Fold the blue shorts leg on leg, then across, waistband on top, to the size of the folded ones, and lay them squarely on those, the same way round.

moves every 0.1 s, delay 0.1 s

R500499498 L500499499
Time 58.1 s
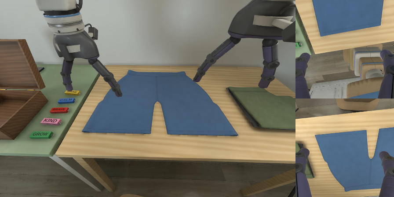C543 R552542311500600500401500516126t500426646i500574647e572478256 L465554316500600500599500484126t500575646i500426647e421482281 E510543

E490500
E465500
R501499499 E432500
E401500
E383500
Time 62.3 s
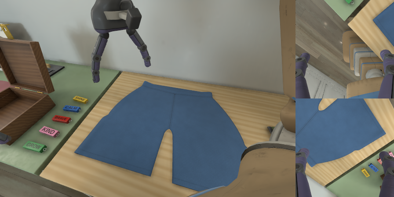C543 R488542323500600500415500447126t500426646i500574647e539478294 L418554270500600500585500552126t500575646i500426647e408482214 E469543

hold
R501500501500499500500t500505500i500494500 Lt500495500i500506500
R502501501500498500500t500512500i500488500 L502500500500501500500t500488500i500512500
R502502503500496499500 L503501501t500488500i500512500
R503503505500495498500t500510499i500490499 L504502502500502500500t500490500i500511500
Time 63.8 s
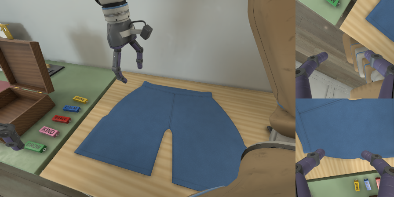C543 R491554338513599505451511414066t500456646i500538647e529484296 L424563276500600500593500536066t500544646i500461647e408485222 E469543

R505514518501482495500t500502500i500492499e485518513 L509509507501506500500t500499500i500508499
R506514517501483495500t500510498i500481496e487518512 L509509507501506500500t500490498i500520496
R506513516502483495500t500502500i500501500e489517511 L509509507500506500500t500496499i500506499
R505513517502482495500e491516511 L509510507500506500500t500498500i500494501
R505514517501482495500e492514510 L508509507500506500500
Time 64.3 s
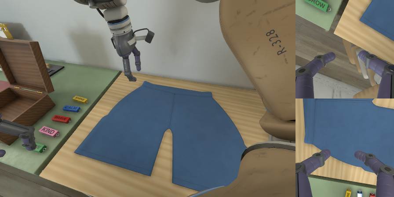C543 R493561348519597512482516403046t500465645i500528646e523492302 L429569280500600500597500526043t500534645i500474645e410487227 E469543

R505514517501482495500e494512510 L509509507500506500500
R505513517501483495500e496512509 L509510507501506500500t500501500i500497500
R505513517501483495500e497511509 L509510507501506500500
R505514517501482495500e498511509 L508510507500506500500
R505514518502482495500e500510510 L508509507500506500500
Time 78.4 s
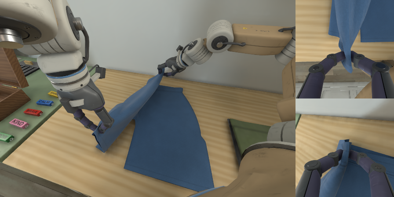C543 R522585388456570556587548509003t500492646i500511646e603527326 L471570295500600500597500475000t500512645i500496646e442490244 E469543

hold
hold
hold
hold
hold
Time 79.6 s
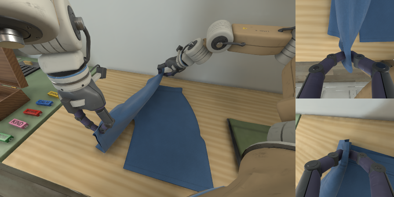C543 R521585388455570556587548509003t500492646i500511646e602527327 L471569295500600500597500475000t500512645i500496646e442490244 E469543

R490498500500499500500 B495495497
R488498501 B494494497
R487498501500499500500 B493493496
R485498501 B492492496
R483498501501499500500 B491492495
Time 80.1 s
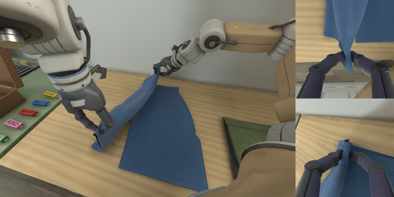C543 R515585389455570555587548510003t500492646i500511646e597526329 L471569295500600500597500475000t500512645i500496646e442490244 E469543

R481498501 B491491495
R481497501500499500500 B491490495
R479498502500498500500 B490490494
R479498502 B489490494
R477498501 B488489494
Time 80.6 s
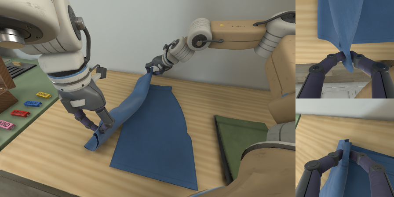C543 R506585391454570554587548512003t500492646i500511646e588524332 L471569295500600500597500475000t500512645i500496646e442490244 E469543

R477498502500499501500 B488488494
R476498502500498501500 B488488493
R475498502 B488488493
R476497502501499500500 B488488493
R476498501501499500500 B488488494
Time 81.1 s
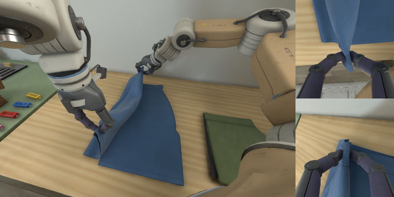C543 R493585392452570553586549514003t500492646i500511646e577523336 L471569295500600500597500475000t500512645i500496646e442490244 E469543

R475498501501498500500 B488488494
R476498501 B488488493
R476498501500499500500 B488488493
R477498501500499500500e474498500 B488488494
R476498501 B488489494
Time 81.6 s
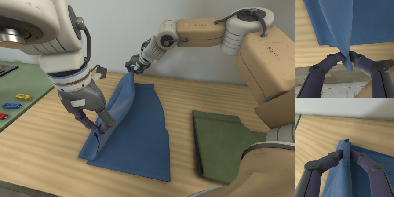C543 R480585394451570552586548516003t500492646i500511646e565523337 L471569295500600500597500475000t500512645i500496646e442490244 E469543

R477497500501499500500 B489489494
R480498500500499500500 B490490494
R481498501500499500500 B490490494
R482498500501499500500 B490491495
R483498499 B491491495
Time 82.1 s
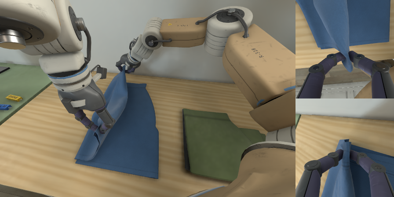C543 R469585395450570551586548517003t500492646i500511646e553523336 L471570295500600500597500475000t500512645i500496646e443490244 E469543

R485498499500499501500 B492492496
R486498500 B493493496
R487498499500499500500 B494494497
R489498499 B495495497
R491499499 B496496497
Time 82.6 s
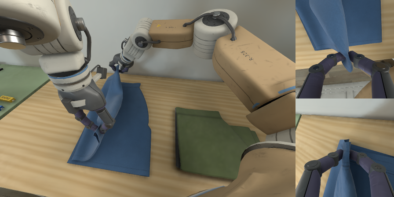C543 R461585395449570550585549519003t500492646i500511646e545525335 L471570295500600500597500475000t500512645i500496646e442490244 E469543

R493498499 B497496498
R495498498 B497497499
R498498499
hold
hold
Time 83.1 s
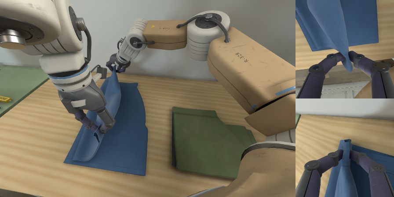C543 R457585396449570550585549519003t500492646i500511646e541525334 L471570295500600500597500475000t500512645i500496646e442490244 E469543

hold
hold
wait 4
L500499498
R501499498 L501500497
R502500498 L502502496500499499500
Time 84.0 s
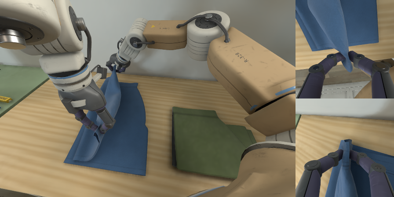C543 R457585396449570550585549519003t500492646i500511646e541525334 L471570295500600500597500475000t500512645i500496646e443490244 E469543

R504501498 L502503495
R505502498 L503505494500499498500
R505503498 L504507493500499497500
R506504497 L505509492499498497500
R507504497 L506510491499498497500
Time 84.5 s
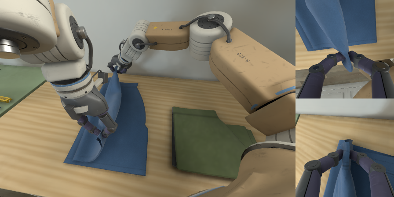C543 R459586395449570550585549519003t500492646i500511646e543526335 L473572293502600500597498477000t500512645i500496646e439491245 E469543

R508505498 L507512492499498497500
R508506498 L508514492499498497500
R508507498501500500500 L507514493500498497500
R508507498 L507515493500499497500
R507508497 L507515494500499497500
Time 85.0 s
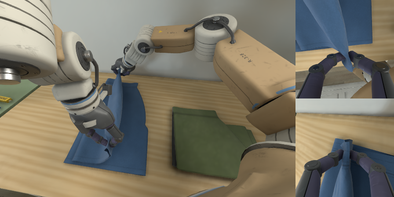C543 R463590395449570551585548519003t500492646i500511646e548527336 L477580290507600499598492481000t500512645i500496646e435495248 E469543

R507507498 L507515495500499497500
R506508498 L507516495499499497500
R506508498 L506516495499499498500
R506508498 L505516496500499498500
R506508498 L505517496500499498500
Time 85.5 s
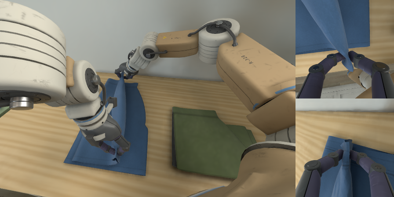C543 R467595395449570551585548519003t500492646i500511646e551530337 L481589288512599498598488483000t500512645i500496646e433501252 E469543

R505509498 L504517497500498498500
R504509498 L503516498500498498500
R504508498 L502515498
R504507498 L502514498500499499500
R503506498 L502512498500499499500
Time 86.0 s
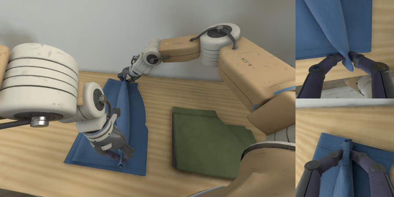C543 R469601394449570551585548519003t500492646i500511646e554532338 L483598287515599498598485486000t500512645i500496646e432507256 E469543

R502505498 L501511498
R501504499 L500509498500500499500
R501503499 L500506499
R501502498 L500503499
L500501499500499499500
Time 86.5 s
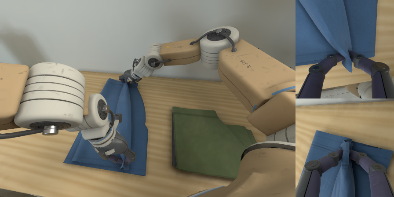C543 R471604394449570551585548520003t500492646i500511646e554534338 L484604287517599497598483487000t500512645i500496646e431511258 E469543

hold
L499500498
hold
hold
Ri500478490 Li500542465
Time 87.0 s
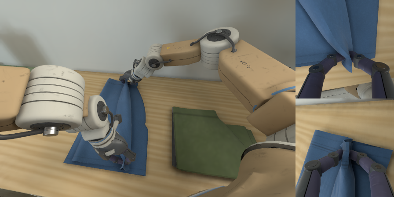C543 R471605394449570551585548519003t500492646i500511646e555535338 L484605287518598498598482488000t500512645i500496646e431512258 E469543

R500497499500501499500t500508495i500487494 L500498499t500478488i500530478
R501497499500501498500t500492499i500503499 L501498499t500499497i500501495
R501497498500501497500t500481500i500515501 L502498498t500514500i500479500
R502497498499502496500t500480500i500518501 L502498498t500517501i500475501
R502497498499503496500t500485500i500517501 L502498498500500498500t500518502i500474502
R503497498500503495500t500495500i500507500 L503498498t500507501i500488501
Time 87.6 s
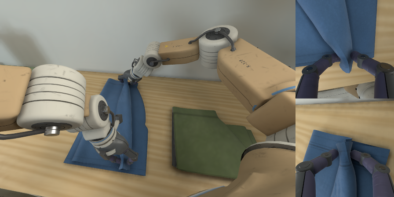C543 R471604394453572551588545517028t500477646i500521646e553533338 L484605287518598497598482488023t500522645i500483646e431512258 E469543

R504497497500503494500 L505498498500500498500t500501500i500497500
R505497497499504494500 L506498498500500498500
R506497497499504495500 L506498498500500497500i500502500
R506497497500503495500 L506498498500500497500
R507498497500503495500 L507498498500500497500
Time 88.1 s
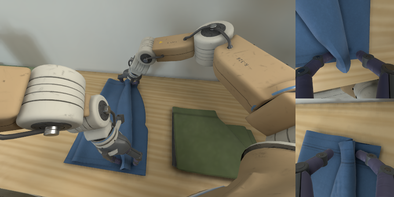C543 R474604394463576553592537511040t500471646i500528646e548531337 L487604287522598497597478488041t500529646i500471646e430513258 E469543

R507497497499504494500 L508498498
R507497497499504494500 L507498498500500498500
R507497497499503495500 L508497498500500496500
R508498497500502496500 L509497498500500495500
R510498497500502496500 L510498498499500495500
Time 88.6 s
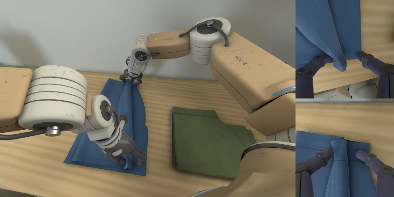C543 R478603393474580554596528505040t500472646i500528646e544529336 L491604286527596497596473488040t500529646i500472646e430514259 E469543

R511498497500503496500 L511498498499500495500
R511497497499503496500 L511497497500500495500
R511497496499503496500 L511497497500500494500
R512498496500503496500 L511497497499500494500
R511498497500502495500 L510497498499500495500
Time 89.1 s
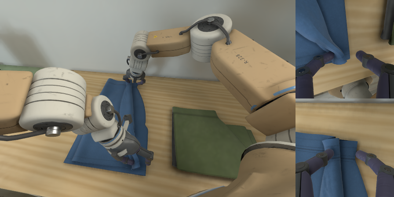C543 R484603392482582554598522501040t500472646i500528646e544527335 L497603286536593496593464488040t500529646i500472646e429517259 E469543

R510498497499502495500 L508497498500500495500
R509497497499503496500 L506496499500500495500
R507495497 L504495499
R507493496 L503493499500500498500
R507490495 L503490499
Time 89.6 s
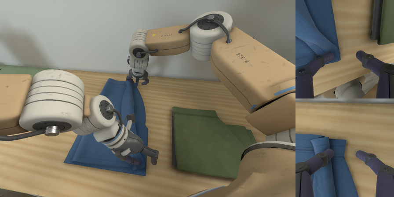C543 R489602391489584554599515496040t500472646i500528646e544525335 L502601286543590495589457489040t500529646i500472646e427519260 E469543

R506487495 L502487500500500499500
R504483495 L502485500
R504481495 L501484501
R504479494 L501483501500500499500
R503479494 L501483500
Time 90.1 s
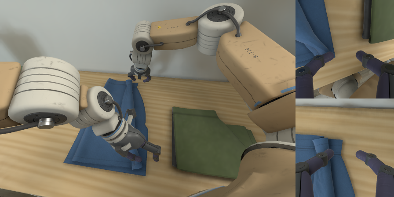C543 R492596390489584554599515496040t500472646i500528646e548521335 L503595286544589495589455489040t500529646i500472646e427516259 E469543

R502487495 L500489499
L500495499
R500498499
hold
hold
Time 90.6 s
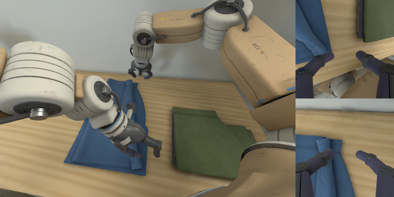C543 R493591388489584554599515496040t500472646i500528646e549518334 L503591287545589495588455489040t500529646i500472646e427514258 E469543

L498498498500499500500
R499498497 L497496499500498501500
R499498496 L495494499500497502500
R499498495499500499500 L492491498500495502500
R498497495 L489488498500493503500
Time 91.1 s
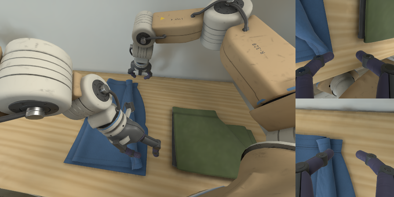C543 R493591388489584554599515496040t500472646i500528646e549518334 L502590287544590495589456491040t500529646i500472646e427513257 E469543

R497496494499500500500 L486486499500492504500
R497496493498501500500 L484484498500490505500
R498497492498501499500 L481482498500488506500
R497497490498500499500 L479482498500486506500
R496496489497500499500 L478483499499485506500
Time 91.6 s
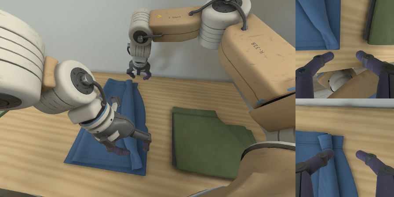C543 R492590385491585551599513495040t500472646i500528646e547517333 L494582287537593503593463507040t500529646i500472646e423506253 E469543

R496496489497501499500 L476486499498484505500
R495496488496501499500 L476489499497483504500
R495496486496501499500e489495495 L476491499497482503500
R495496486496501499500e488493494 L477491499497483502500
R495497486496501499500e488494494 L476491499497483501500
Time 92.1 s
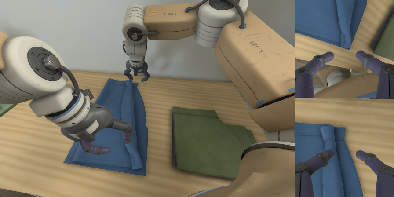C543 R489589380493589546599512493040t500472646i500528646e544515332 L482576287528596509589471536040t500529646i500472646e418501248 E469543

R494497486496501499500e488495494 L476492499497483501500
R495498485496501498500e487497494 L477493499497483502500
R495497485496501498500e487496493 L477492499497483502500
R495498486496500499500e490496494 L477492499497483502500
R495498486497498499500e493496495 L478492499497483502500
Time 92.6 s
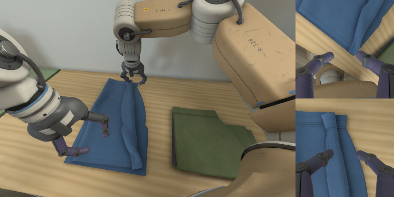C543 R487588373496592539599508491040t500472646i500528646e539512328 L469572288523597511573476563040t500529646i500472646e412499243 E469543

R495499485497498499500e492497495 L478493499497483502500
R495499485497498499500e492497495 L478494499497483502500
R495500486498498499500e492497495 L478494499497483501500
R495500486498498499500e492498495 L478494500497483501500e497493491
R495500485497498499500 L477494500497483502500e500489490
